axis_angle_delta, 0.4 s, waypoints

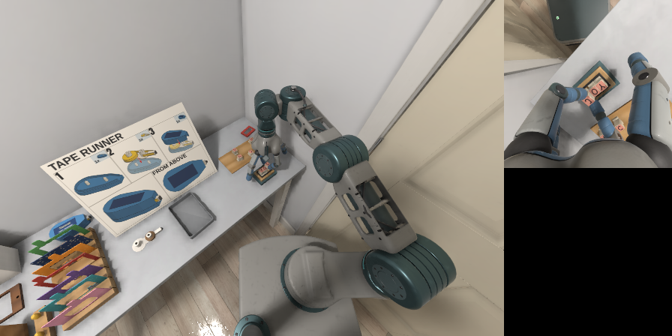R 458 78 63, -10 -8 -99, 78 62 -12, 13, tips 0 -15 157, 97 0 156, 0 16 157, -97 0 156. Base. Camera 12 160 684, 57 -3 -82, -4 -100 0

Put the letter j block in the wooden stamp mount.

position: 0.0 0.1 -0.7; rotation: -0.22 -0.97 0.10 0.5; gripper: 0.0; thumb: 0.0 0.9 -0.4; index: 0.0 0.0 0.0; middle: 0.0 -1.4 -0.7; ring: 0.0 0.0 0.0
base: 0.0 0.0 0.0
